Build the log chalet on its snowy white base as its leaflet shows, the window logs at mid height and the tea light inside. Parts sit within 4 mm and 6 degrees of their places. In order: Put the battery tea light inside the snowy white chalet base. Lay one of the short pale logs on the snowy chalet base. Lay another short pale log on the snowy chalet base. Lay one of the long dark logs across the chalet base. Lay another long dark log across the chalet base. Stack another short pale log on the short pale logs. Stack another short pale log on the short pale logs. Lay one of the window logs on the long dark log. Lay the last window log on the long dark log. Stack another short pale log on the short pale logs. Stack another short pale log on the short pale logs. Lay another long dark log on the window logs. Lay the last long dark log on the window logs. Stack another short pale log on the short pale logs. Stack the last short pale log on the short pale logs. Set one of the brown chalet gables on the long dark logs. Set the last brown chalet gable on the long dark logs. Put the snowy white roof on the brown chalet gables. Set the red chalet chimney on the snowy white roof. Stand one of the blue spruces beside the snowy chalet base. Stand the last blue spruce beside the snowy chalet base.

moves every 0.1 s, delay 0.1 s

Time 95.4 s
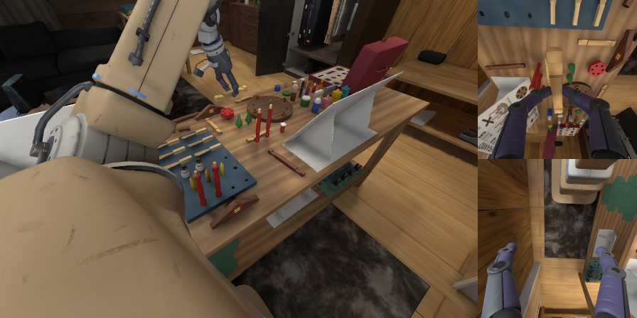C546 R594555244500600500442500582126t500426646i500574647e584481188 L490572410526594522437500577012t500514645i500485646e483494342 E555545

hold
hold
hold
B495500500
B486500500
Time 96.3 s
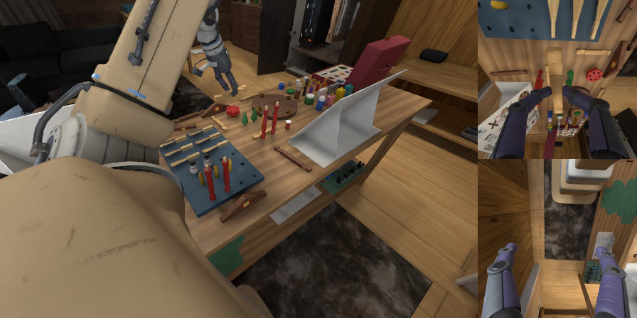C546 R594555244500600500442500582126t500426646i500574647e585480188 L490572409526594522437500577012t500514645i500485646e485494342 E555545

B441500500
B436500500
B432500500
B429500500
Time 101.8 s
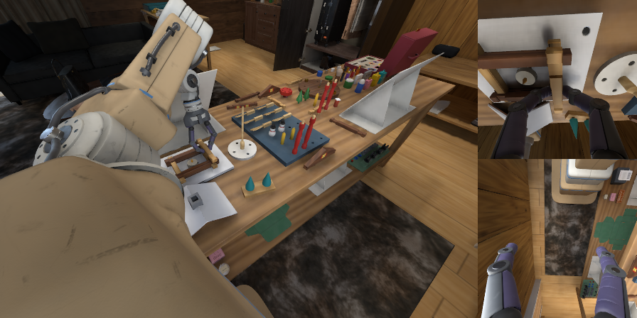C546 R594555244500600500442500582126t500426646i500574647e584481188 L467615383519594471583500555012t500514645i500485646e470520358 E555545

L500506498
L500506499
L500506499
L499506499
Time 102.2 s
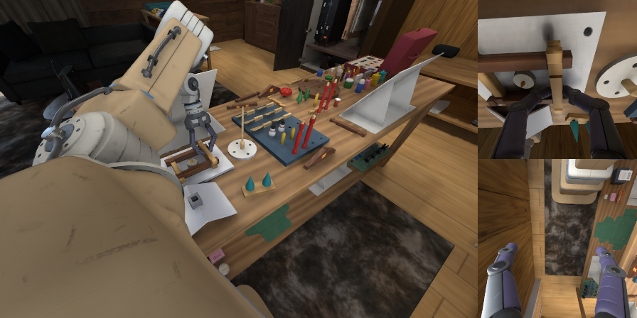C546 R594555244500600500442500582126t500426646i500574647e584481188 L467617383519594471584500555012t500514645i500485646e470522359 E555545

L500504498
hold
L500500499
hold
hold
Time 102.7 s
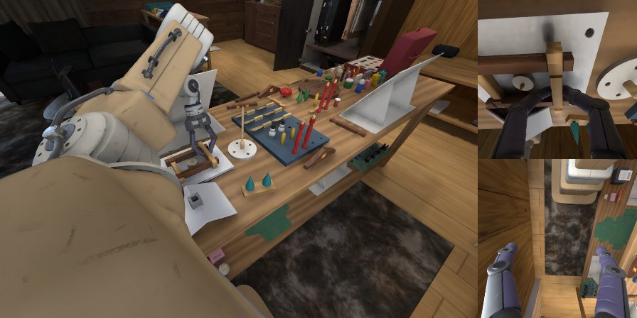C546 R594555244500600500442500582126t500426646i500574647e584481188 L467618383519594471584500555012t500514645i500485646e470523359 E555545

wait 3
L500501498t500491496i500515494
Lt500497499i500504499
Lt500501500i500499500
Lt500503500i500497500
Lt500505500i500495500
Lt500507500i500493500
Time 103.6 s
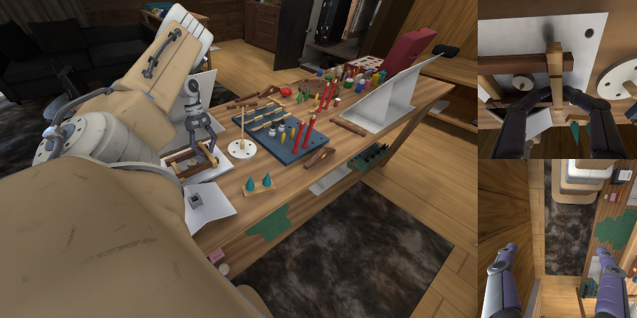C546 R594555244500600500442500582126t500426646i500574647e584481188 L467618383519594471584500555017t500517646i500483646e470523359 E555545

hold
Li500497500
L499499498
L499495498
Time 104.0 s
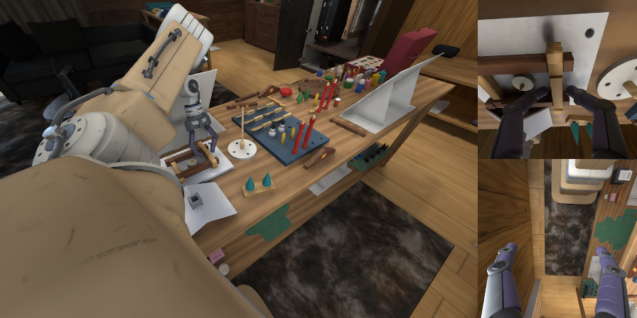C546 R594555244500600500442500582126t500426646i500574647e584481188 L467619382519594471584500555029t500523646i500477646e470523359 E555545

L498489497500498500500
L492482494500494502500
L482477490500488505500
L469477484500479509500
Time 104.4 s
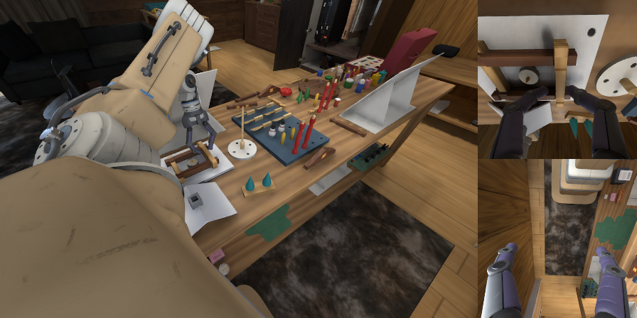C546 R594555244500600500442500582126t500426646i500574647e584481188 L465613381519594473580501559029t500523646i500477646e471519358 E555545

L459482479500472511500
L452491475500466512500
L447498473501463513500
L447501473501462512500
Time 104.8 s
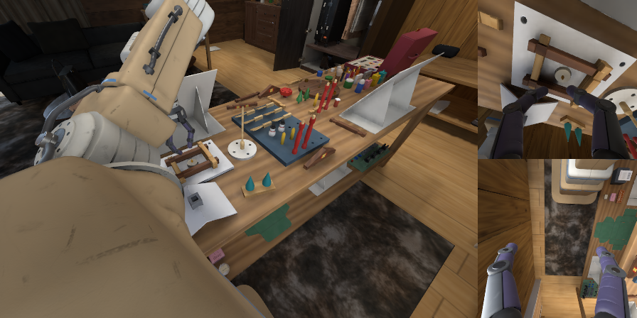C546 R594555244500600500442500582126t500426646i500574647e584481188 L447607373514597480548511587029t500523646i500477646e472511355 E555545

L447501473502462511500
L447500473503462510500
L446501472504461510500
L449505473504462508500
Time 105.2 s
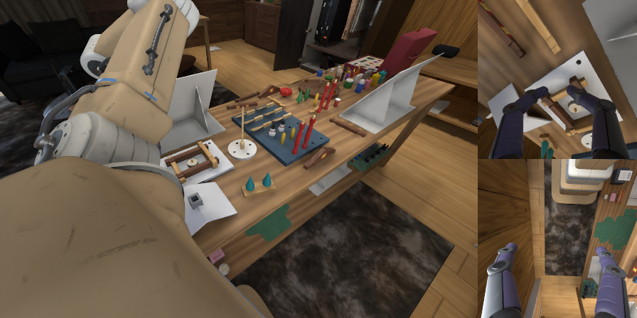C546 R594555244500600500442500582126t500426646i500574647e584481188 L425607363508599490494511599029t500523646i500477646e465510356 E555545

L451510475504464507500
L459516479504470505500
L468520483503477504500
L479519489502485503500
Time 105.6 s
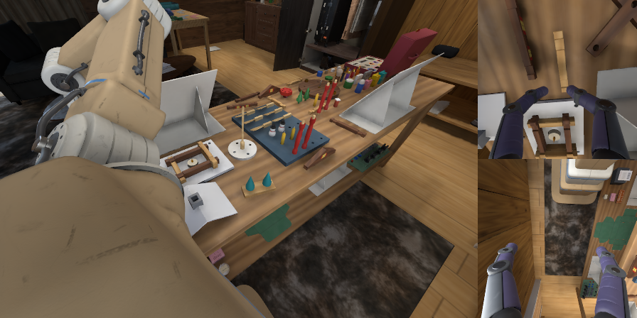C546 R595555244500600500442500582126t500426646i500574647e584481188 L407612353502600498448503585029t500523646i500477646e452512357 E555545

L490513494502493502500
L496507497501497501500
hold
hold
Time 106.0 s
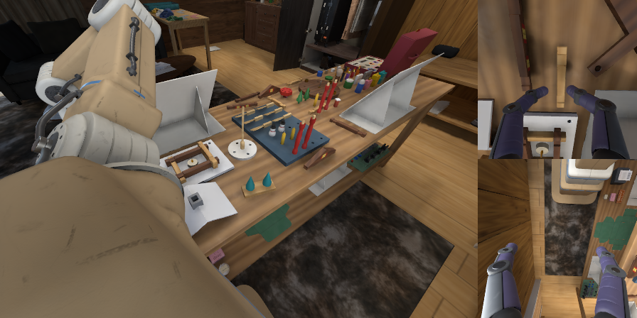C546 R595555244500600500442500582126t500426646i500574647e584481188 L403616352501600500439500579029t500523646i500477646e446516357 E555545

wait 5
L500501499
hold
hold
L499501499
L498506501500502500500
L498512502500503500500
L497519502501503501500
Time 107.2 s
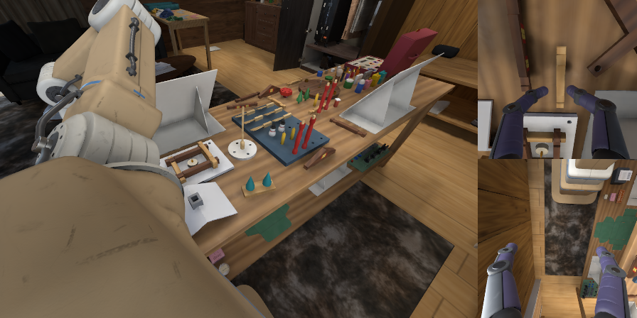C546 R595555244500600500442500582126t500426646i500574647e584481188 L402617352501600500440501580029t500523646i500477646e445516357 E555545

L497523501501503501500
L498519500
L499513500
L500506499
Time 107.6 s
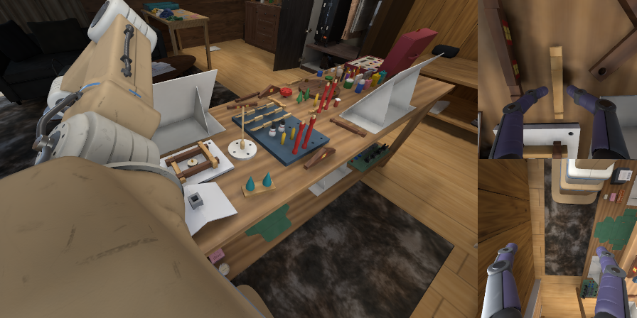C546 R595555244500600500442500582126t500426646i500574647e584481188 L402624353500600500443500582029t500523646i500477646e442520357 E555545

hold
L500501499
hold
Lt500495500i500506500
Lt500498500i500504499
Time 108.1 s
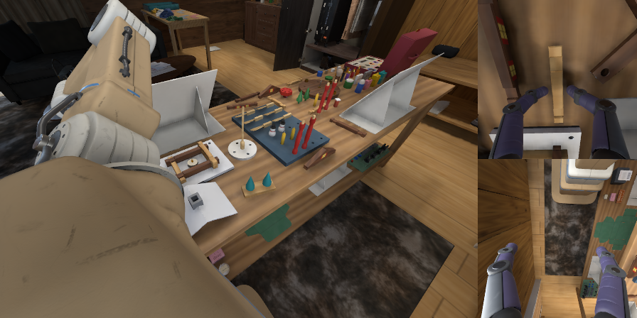C546 R595555244500600500442500582126t500426646i500574647e584481188 L402627353500600500443500582029t500523646i500477646e442521357 E555545

Lt500490497i500516495
Lt500496500i500504500
Li500502501
Lt500496499i500505499
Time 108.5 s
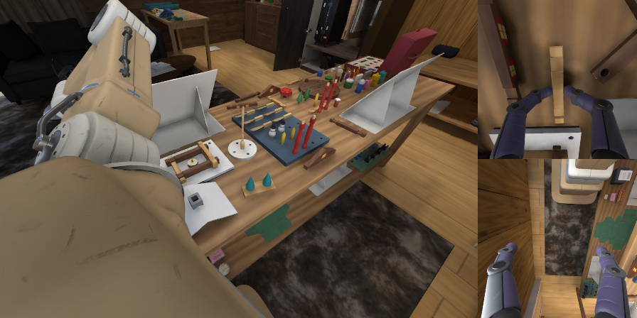C546 R595555244500600500442500582126t500426646i500574647e584481188 L401627353500600500443500582015t500517645i500486645e442521357 E555545

Lt500486494i500521490
Lt500478488i500533480
L500500499t500479489i500532481
L500495499500501500500t500477489i500533481
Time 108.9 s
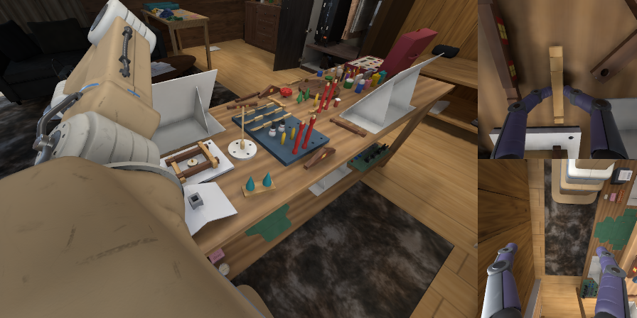C546 R595555244500600500442500582126t500426646i500574647e584481188 L402627353500600500443500582012t500515645i500487645e442521357 E555545

L502489499500503500500
L509480501500510500500
L516473504500518500500i500534480
L525470507500529500500e534478498
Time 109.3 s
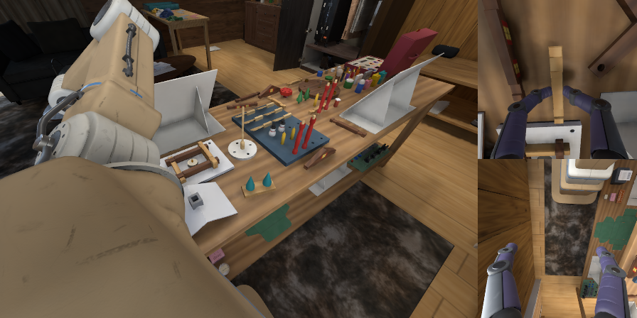C546 R595555244500600500442500582126t500426646i500574647e584481188 L403622353500600500448500586011t500515644i500487645e445519357 E555545

L533472508500537499500
L537480509500542499500
L537489510499543500500
L537496510499543500500
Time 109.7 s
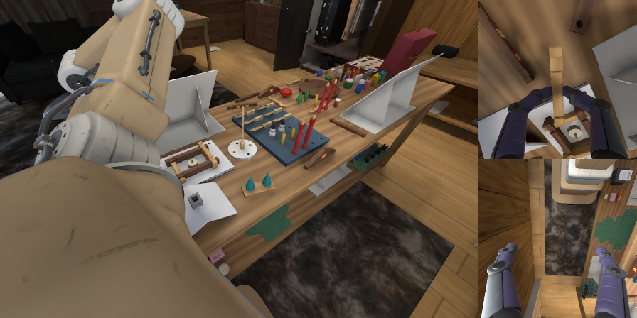C546 R595555244500600500442500582126t500426646i500574647e584481188 L413612357500600500486499599011t500515644i500487645e460512357 E555545

L538499510500544499500
L537501510500544499500
L535502509500541499500
L530505507500535499500
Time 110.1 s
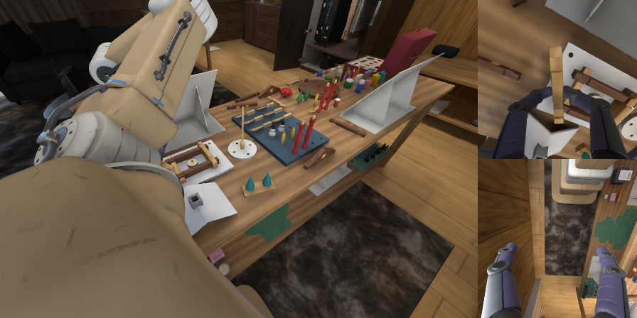C546 R594555244500600500442500582126t500426646i500574647e584481188 L431610362500600500554500584011t500515644i500487645e475512355 E555545

L523508505500527499500
L514510503500516500500
L507509501500507500500
L501505500
